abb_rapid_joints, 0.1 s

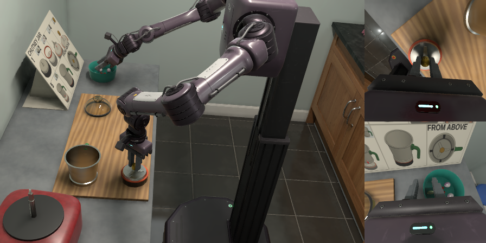R joints 17 50 -40 75 -8 -29 -120, 614 -420 103, 71 -17 -69, -10 -98 14, 34. L joints 67 44 -106 95 -59 -19 10, 407 205 77, 0 0 -100, 79 -61 0, 21. Torso joints 885. Base. Camera 364 1357 1148, -7 -80 -60, -99 1 10
T_ROB_R: MoveAbsJ [17.4,49.5,-39.7,75.0,-7.9,-29.0,-120.1], vmax, fine, tool0;
T_ROB_R: g_MoveTo 33.7;
T_ROB_L: MoveAbsJ [67.1,44.4,-105.5,95.2,-59.4,-19.1,10.3], vmax, fine, tool0;
T_ROB_L: g_MoveTo 20.5;
Set_torso [884.9];
Set_base [0.0,0.0,0.0];

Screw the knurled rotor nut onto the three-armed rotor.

T_ROB_R: MoveAbsJ [17.4,49.6,-39.6,75.1,-8.0,-29.0,-120.1], vmax, fine, tool0;
T_ROB_L: MoveAbsJ [69.9,43.2,-110.3,95.5,-57.0,-17.8,-16.8], vmax, fine, tool0;
T_ROB_L: g_MoveTo 0.0;
Set_base [-0.1,0.0,0.0];
